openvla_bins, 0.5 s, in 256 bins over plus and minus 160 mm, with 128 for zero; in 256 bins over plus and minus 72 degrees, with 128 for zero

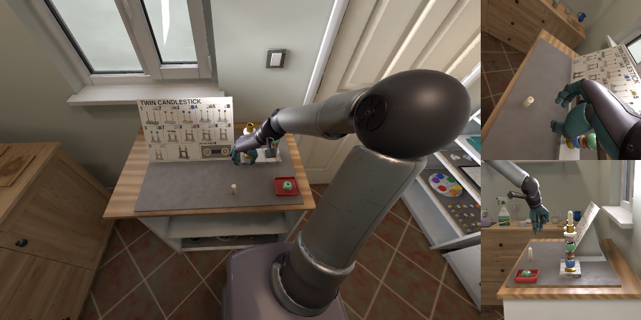R 15 8 720, 0 62 79, -99 -13 10, 33, tips 14 23 124, 24 70 125, 6 71 126, -10 40 66, -21 40 59. Base. Head -4 52. Camera 753, 0 -62 -78

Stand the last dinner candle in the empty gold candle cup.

104 173 143 128 124 122 88 128 128 128 128 128 128 128 128 128 128 128 128 128 128 128 128 128 128 128 128
